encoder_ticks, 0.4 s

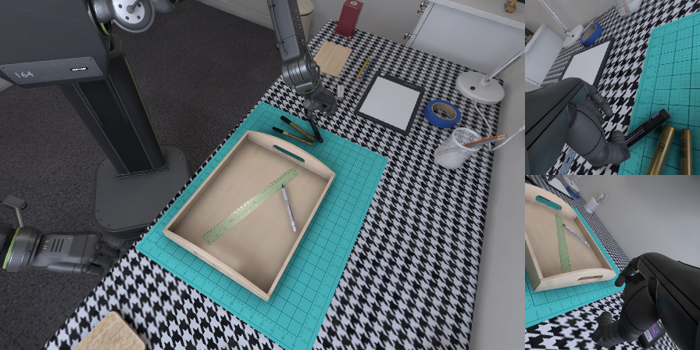R joints 73 13 -69 70 98 -51 -36, 578 111 145, 5 30 -95, 16 94 31, 24, tips 13 14 90, 14 65 91, 5 36 63, -8 34 56, -18 33 50. L joints 21 117 -66 106 59 -49 114, 255 668 56, 0 0 -100, 1 -100 0, 13, tips 14 -21 90, 14 -57 91, 5 -36 62, -8 -34 56, -18 -32 50. Torso joints 613. Camera 785 307 665, -51 19 -84, 26 96 6
2884,2192,1258,2844,3160,1462,1643,24,13,14,90,14,65,91,5,36,63,-8,34,56,-18,33,50,2286,3376,1296,3251,2714,1491,3345,13,14,-21,90,14,-57,91,5,-36,62,-8,-34,56,-18,-32,50,613

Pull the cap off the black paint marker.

2883,2190,1258,2842,3159,1463,1641,24,13,14,90,13,65,91,5,36,63,-8,34,56,-18,33,51,2281,3349,1294,3239,2691,1486,3362,14,15,-20,90,14,-58,91,5,-36,63,-8,-34,56,-17,-32,50,613
